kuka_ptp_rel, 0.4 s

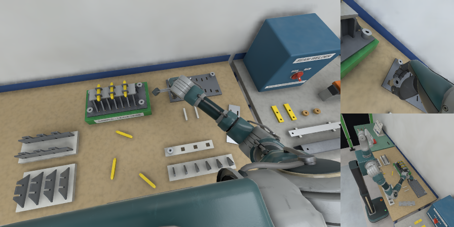R joints 21 27 -41 94 8 -66 43, 547 -108 61, -1 -3 -100, 100 0 -1, 19, tips 15 29 124, 23 63 125, 6 63 125, -10 43 56, -22 42 51. Torso joints 892. Base. Head -10 64. Camera 115 -14 742, 43 -7 -90, -17 -98 0

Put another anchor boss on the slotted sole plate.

PTP_REL {A1 0.77, A2 -0.87, A3 -0.08, A4 -2.80, A5 0.06, A6 1.66, A7 -0.56}
GRIP(4.9)
